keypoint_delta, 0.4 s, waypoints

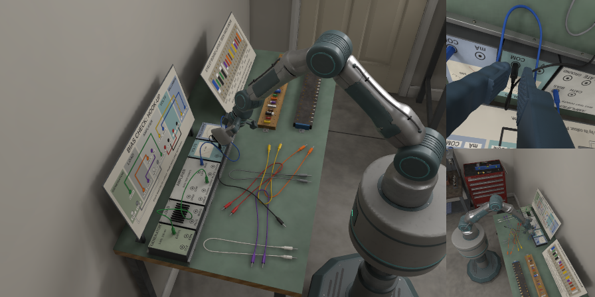R -58 1228 1179, -39 92 7, -27 -4 -96, 15. Base. Camera 1328, -4 73 68, 100 5 0

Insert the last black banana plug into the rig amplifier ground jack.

R539425486520511479506498466
